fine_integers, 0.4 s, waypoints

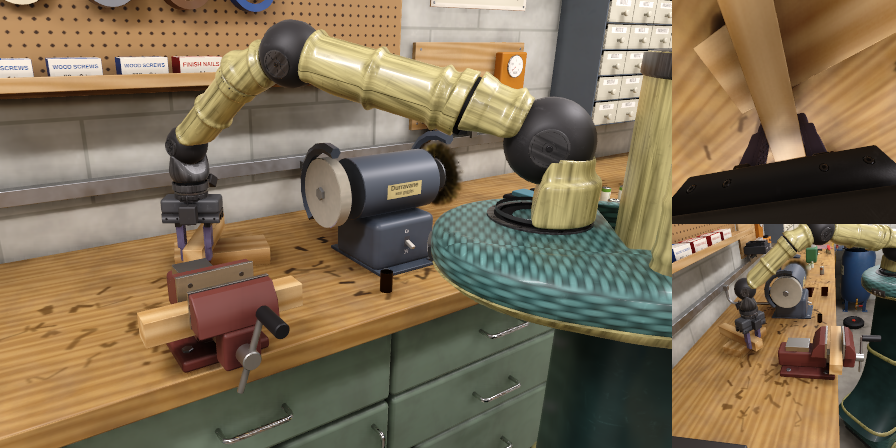R 676 -164 955, 0 0 -100, -97 -24 0, 38. Camera 179 754 1366, 21 -92 -33, -97 -22 0
67588,-16447,95504,24692,-19381,48,3767

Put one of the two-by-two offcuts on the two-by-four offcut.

67610,-16447,95469,24695,-19384,39,6367
